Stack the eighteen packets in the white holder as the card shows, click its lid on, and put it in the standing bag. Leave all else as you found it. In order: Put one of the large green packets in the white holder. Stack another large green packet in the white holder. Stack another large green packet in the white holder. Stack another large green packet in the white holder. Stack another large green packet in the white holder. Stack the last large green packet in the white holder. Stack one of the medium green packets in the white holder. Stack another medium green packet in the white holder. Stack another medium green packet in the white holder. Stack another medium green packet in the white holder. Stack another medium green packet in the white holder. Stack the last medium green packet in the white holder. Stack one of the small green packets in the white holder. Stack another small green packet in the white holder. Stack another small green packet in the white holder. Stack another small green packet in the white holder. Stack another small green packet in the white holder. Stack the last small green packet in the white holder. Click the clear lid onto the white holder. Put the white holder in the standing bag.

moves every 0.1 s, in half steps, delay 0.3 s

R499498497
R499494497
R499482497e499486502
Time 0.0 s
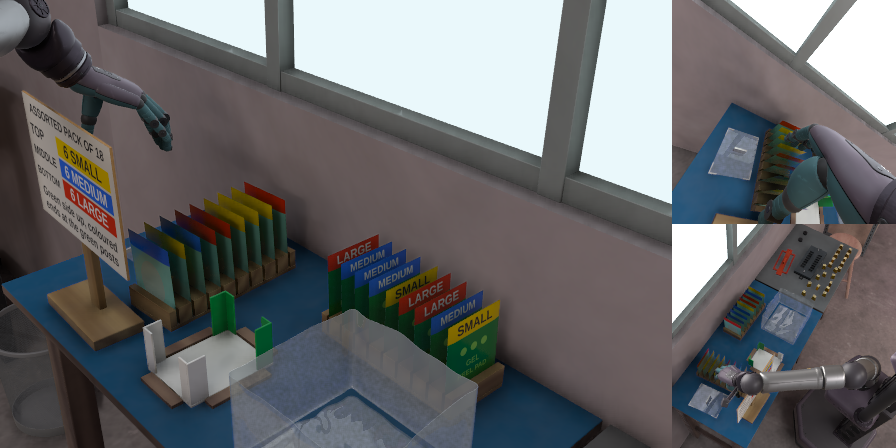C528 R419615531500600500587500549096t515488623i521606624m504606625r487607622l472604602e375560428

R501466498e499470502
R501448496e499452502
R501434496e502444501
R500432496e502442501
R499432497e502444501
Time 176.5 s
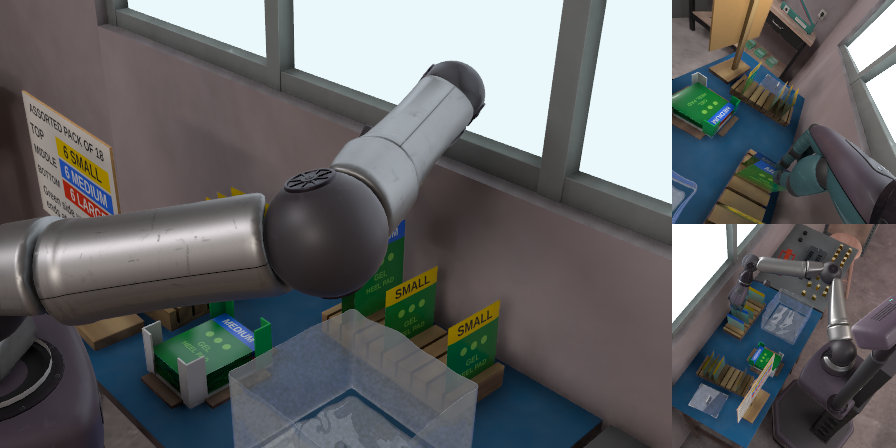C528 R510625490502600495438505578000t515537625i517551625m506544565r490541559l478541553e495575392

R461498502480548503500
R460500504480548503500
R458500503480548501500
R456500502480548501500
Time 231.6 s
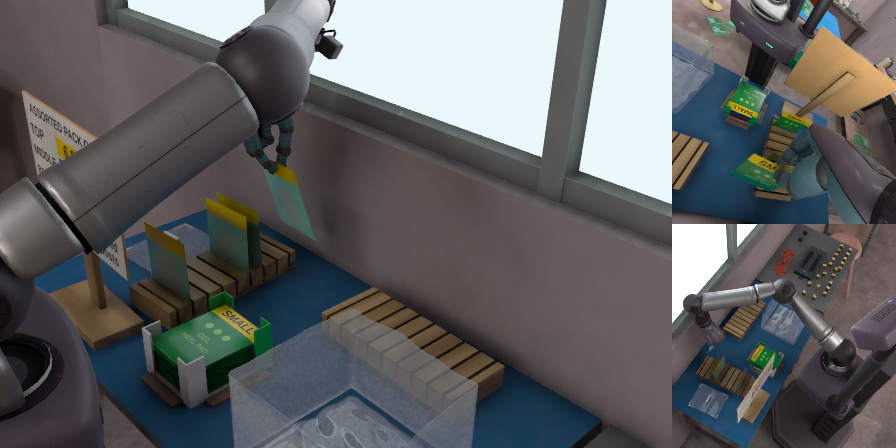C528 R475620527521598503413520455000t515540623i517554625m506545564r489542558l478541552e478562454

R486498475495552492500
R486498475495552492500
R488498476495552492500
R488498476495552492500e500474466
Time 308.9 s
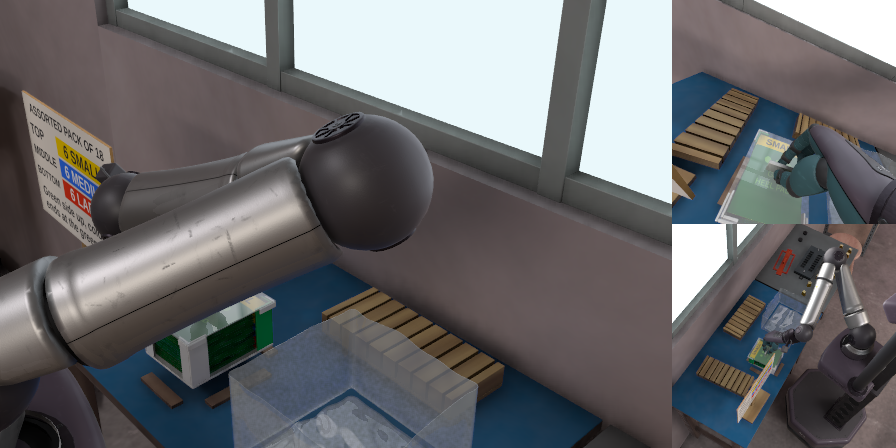C528 R456643474485596524579497561000t515539624i516555626m507545563r490543556l478542551e502561387

hold
hold
R499484497
R499468497
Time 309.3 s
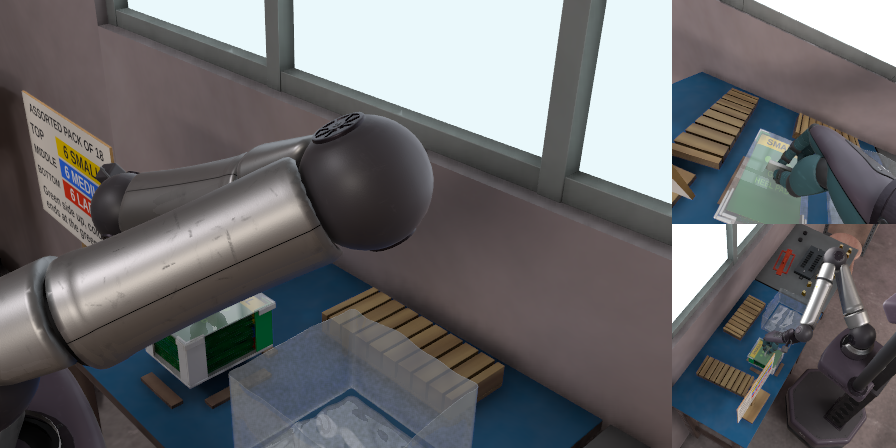C528 R456643474485596524579497561000t516539624i516555625m507545563r490543556l478542551e502561387

R499438497
R499412497
R501386498e473450442
R505372493e473458432
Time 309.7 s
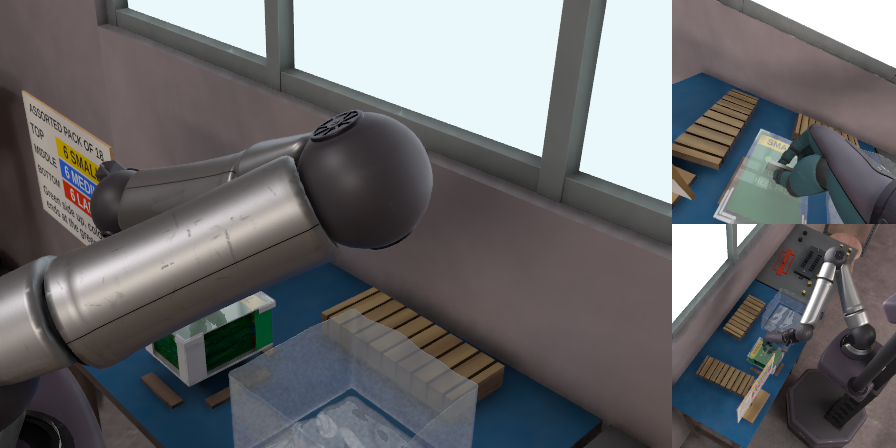C528 R456641474485596524579497561000t516539624i516555625m507545563r490543556l478542551e502560386

R525380473e477478403
R549398450500502500500e485502377
R574434425e490532353
R590464410e490558342
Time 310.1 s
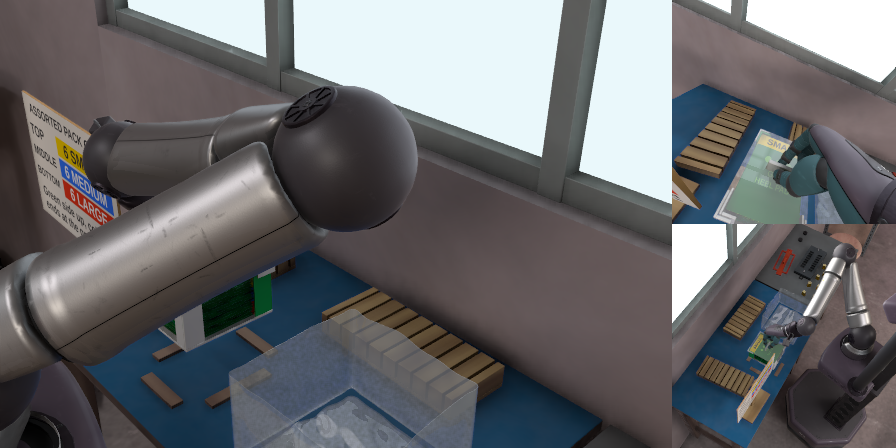C528 R456626474486596524579497561000t516539624i516555625m507545563r490543556l478542551e498552378

R599486403500504500500e485574338
R603494400
R603498400
R603498400500504500500
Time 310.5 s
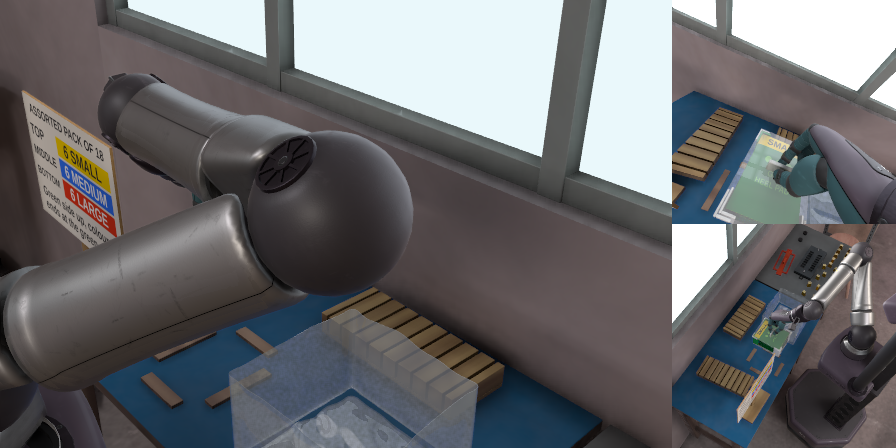C528 R466613465486596524580497561000t516539624i516555625m507545563r490543556l478542551e496555357

R604500401e442584373
R604502403500504500500e440582389
R599514405501504498500e440586404
R589534414
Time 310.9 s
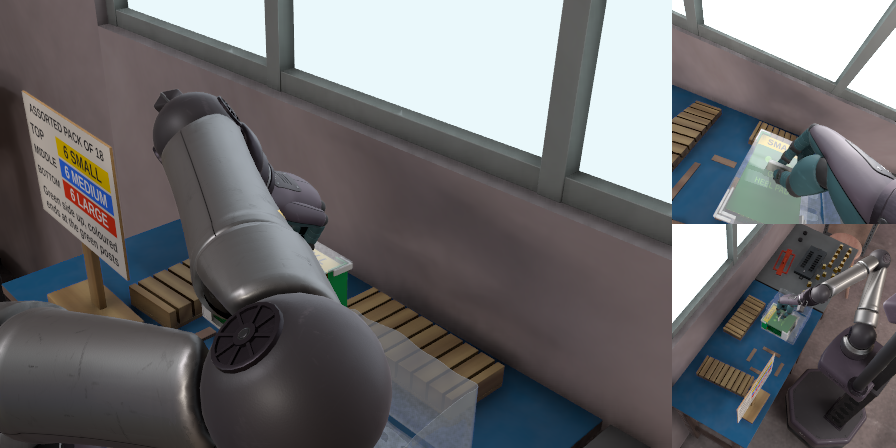C528 R482613450486596524581497559000t516539624i516555625m507545563r490543556l478542551e491568333

R565566437
R538596461e474568467
R515616482e488568480
R503624493e495570490
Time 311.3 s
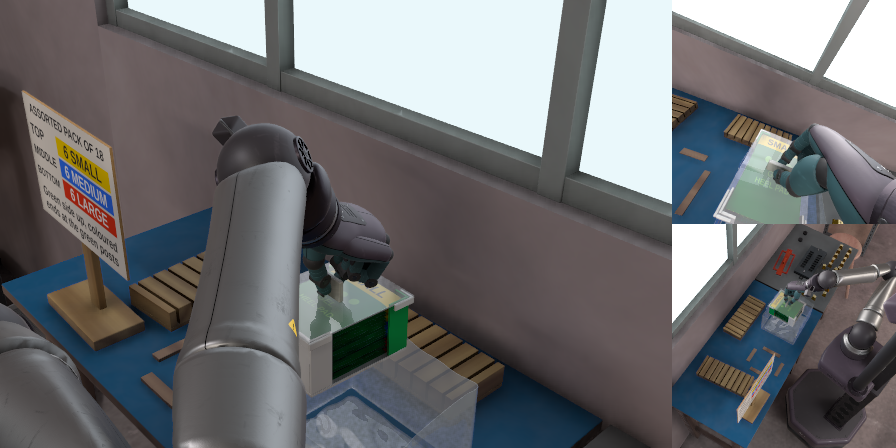C528 R498615435486596525582497558000t516539624i516555625m507545563r490543556l478542551e481581316

R499618497e498568493
R496606500
R496582500
R496562500
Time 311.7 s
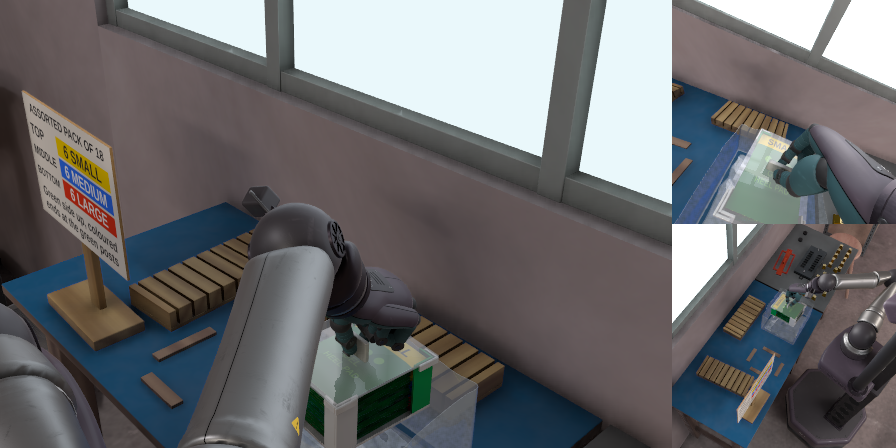C528 R504632430487596525582497557000t516539624i516555625m507545563r490543556l478542551e478592312

R498542499
R498530499
hold
hold
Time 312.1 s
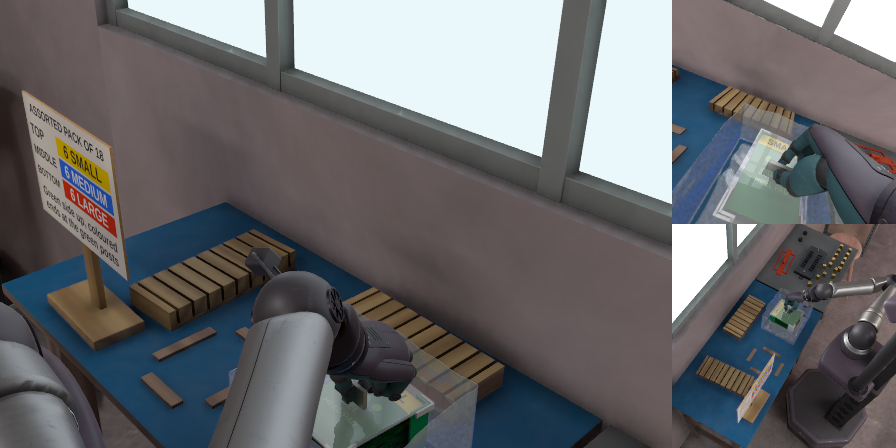C528 R504647430487596525582496557000t516539624i516555625m507545563r490543556l478542551e478601311

hold
hold
hold
hold
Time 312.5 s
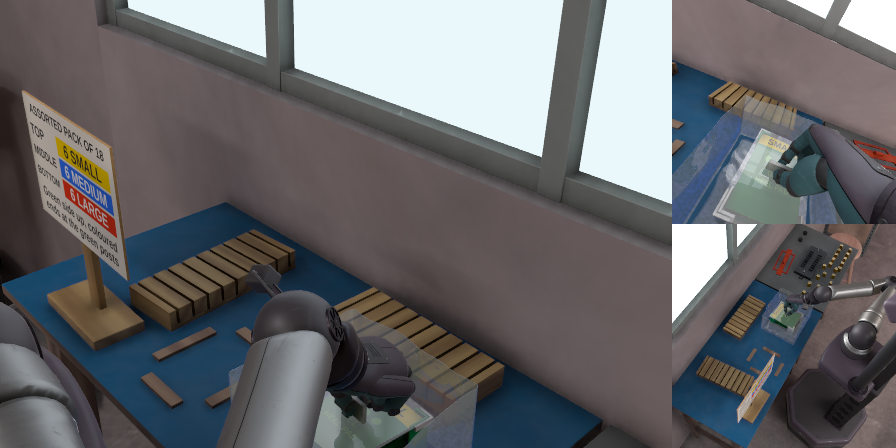C528 R504651430487596525582496557000t516539624i516555625m507545563r490543556l478542551e478603311

R497500501
R499500504
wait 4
Rt501506498i501495498
Rt500501500i500499500
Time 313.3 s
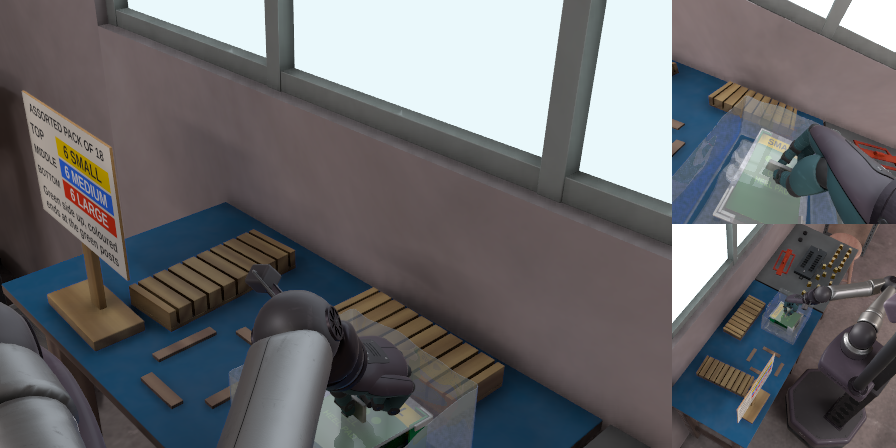C528 R504651430487596525582496557000t516539624i517555625m507545563r490543556l478542551e478603311

Rt500498500i500502500
Rt500496500i499504500
Rt500489499i499510499m500500502r500499502l500499501
Rt500483500i499516500m500497504r500497503l501498505
Rt500487500i499512500m500499507r500498506l500499504
Rt500494500m500500506r500499504l501498504
Rm499501506l501499504
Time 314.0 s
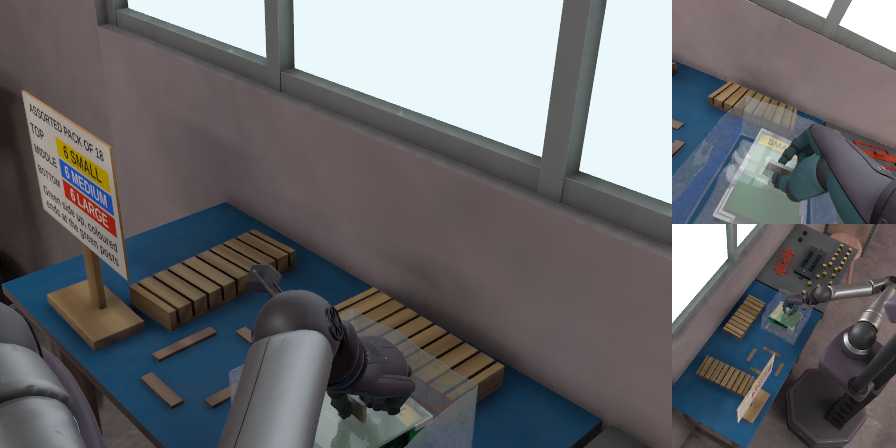C528 R504651430487596525582496557007t515531624i516562625m507544564r490542557l478541551e478603312

Rm499500505r500500502l501499504
Rm500500502r500500502
Rm500500502r500500502
R498498499r500500502l500500501
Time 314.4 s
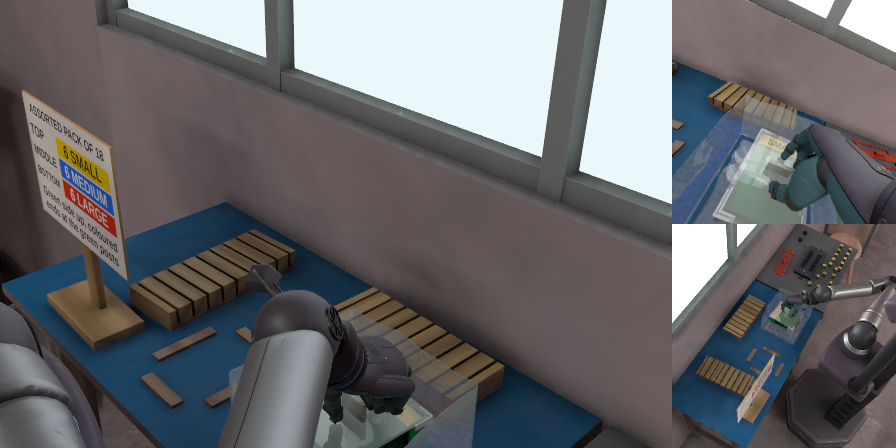C528 R504651430487596525582496557020t515522624i515572625m506543572r490540562l479539557e478603312

R498492499r500500502
R498482499
R497468501e503484503
R497444501e504470501
R497414501
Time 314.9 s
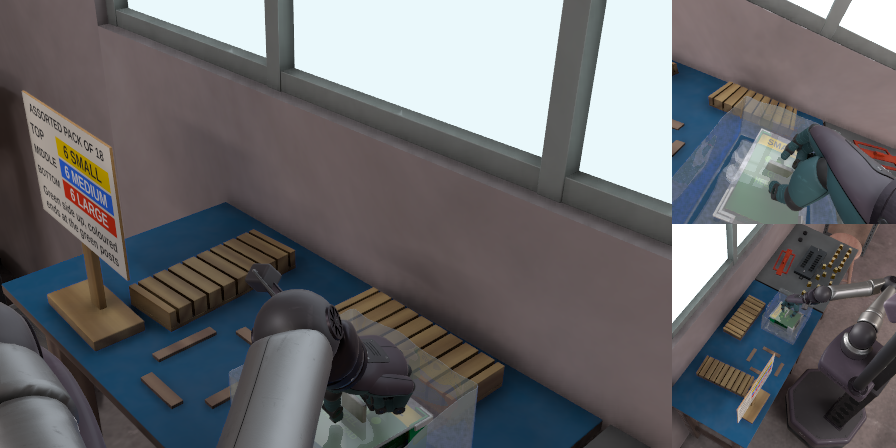C528 R504650430487596525582496557020t515522624i515572625m506543574r490540565l479539559e478603311

R498388499e500432504
R498368499e499428504
R498364499e498430506
R496366500e497432507
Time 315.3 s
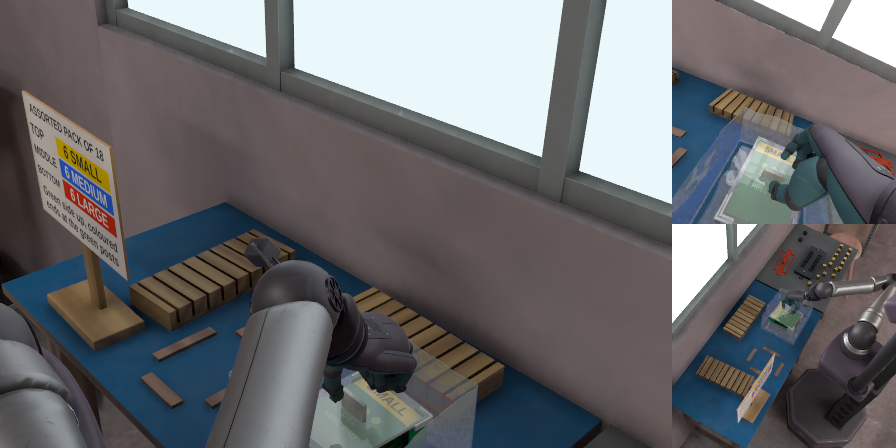C528 R504641430487596525582496557020t515522624i515572625m506543574r490540566l479539560e479599312

R496386500e499444513
R496414500e500460511
R497444501e502476507
R497470501e502490505
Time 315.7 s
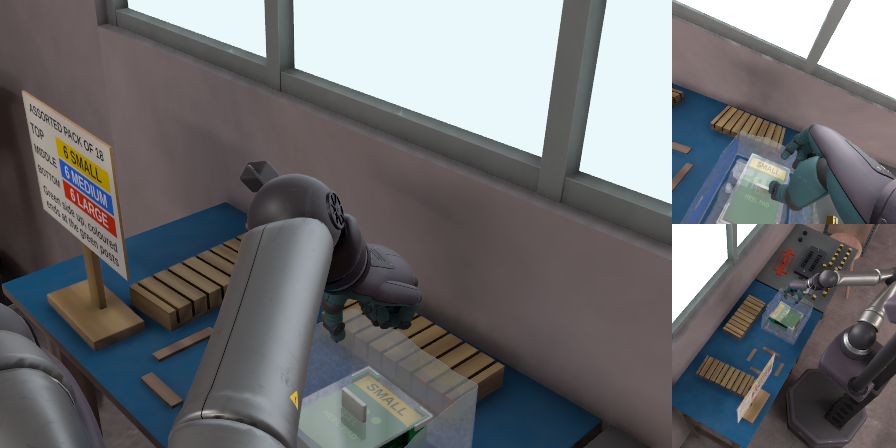C528 R504620430487596524582496557020t515522624i515572625m506543574r490540566l479539560e478587312

hold
hold
hold
hold
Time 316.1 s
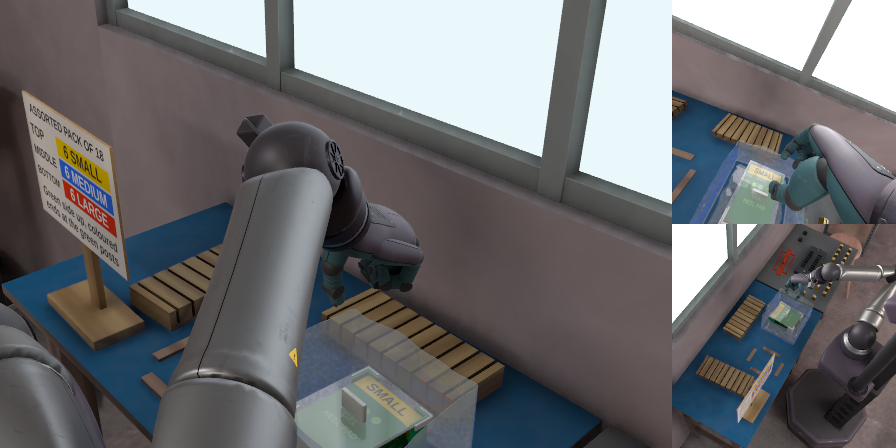C528 R504611430487596524582496557020t515522624i515572625m506543574r490540566l479539560e478582313

hold
hold
hold
hold
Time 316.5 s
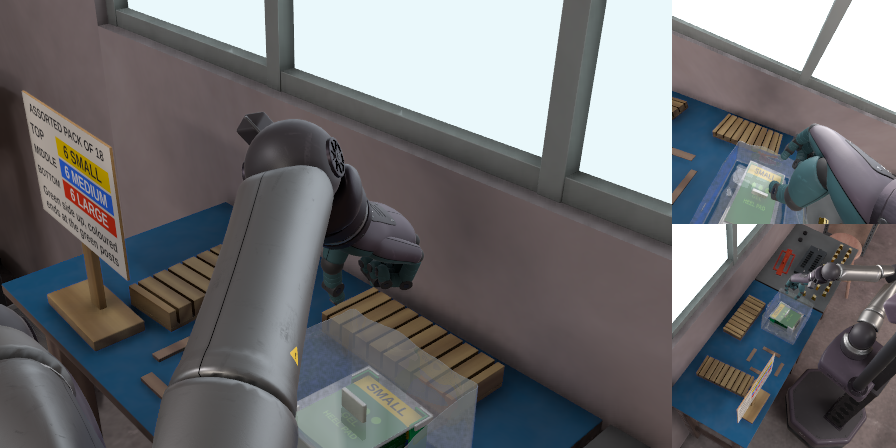C528 R504611430487596525582496557020t515522624i515572625m506543574r490540566l479539560e478582314

hold
hold
hold
hold
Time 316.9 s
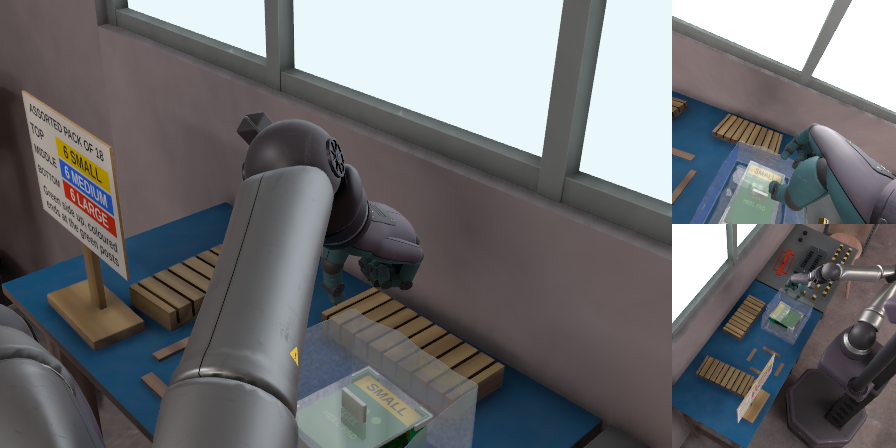C528 R504611430487596525582496557020t515522624i515572625m506543574r490540566l479539560e478582314

done
